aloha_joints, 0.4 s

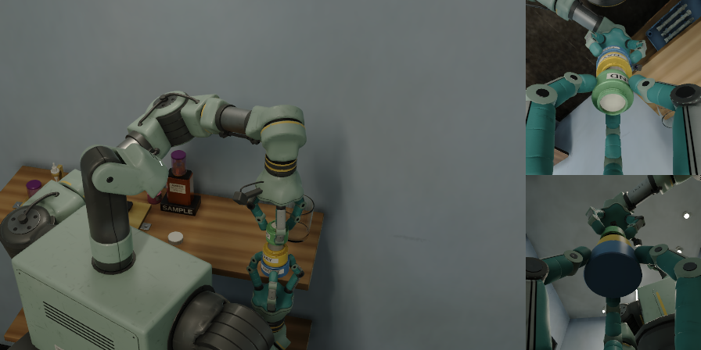R joints 11 7 -35 82 -25 113 -104, 374 -102 158, 1 0 100, -83 55 1, 52, tips 0 -34 146, 30 16 146, -30 17 146. L joints 104 -4 -72 93 -125 134 147, 372 -103 260, 0 0 -100, -11 99 0, 40, tips 0 27 146, 24 -14 146, -24 -15 146. Torso joints 401. Base. Camera -537 -597 1165, 69 40 -60, 53 -85 3
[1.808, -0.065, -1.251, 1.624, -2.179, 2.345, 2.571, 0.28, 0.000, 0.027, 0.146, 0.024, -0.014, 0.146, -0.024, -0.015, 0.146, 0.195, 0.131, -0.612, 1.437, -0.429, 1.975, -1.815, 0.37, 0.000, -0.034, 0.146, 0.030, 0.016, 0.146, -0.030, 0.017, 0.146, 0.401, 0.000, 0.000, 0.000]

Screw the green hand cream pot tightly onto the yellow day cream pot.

[1.808, -0.061, -1.253, 1.623, -2.179, 2.344, 2.567, 0.18, 0.000, 0.018, 0.143, 0.014, -0.008, 0.142, -0.013, -0.007, 0.142, 0.195, 0.131, -0.612, 1.438, -0.429, 1.974, -1.815, 0.26, -0.001, -0.012, 0.138, 0.009, 0.003, 0.138, -0.007, 0.000, 0.135, 0.401, 0.000, 0.000, 0.000]
